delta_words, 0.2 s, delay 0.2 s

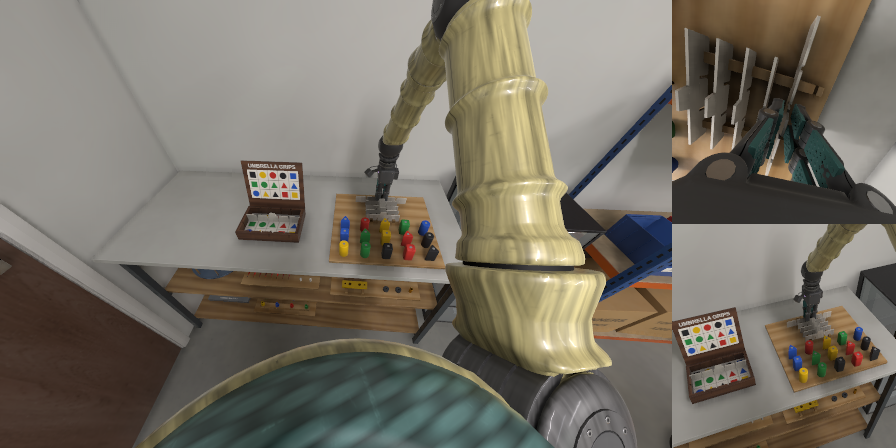R 197 608 764, 1 100 0, 8 0 100, 13. Base. Head -24 46. Camera 662, 0 72 70, 100 0 0

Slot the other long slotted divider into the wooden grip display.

R right 1 up 1 away 1 tipaway 0 close 13 B500500500
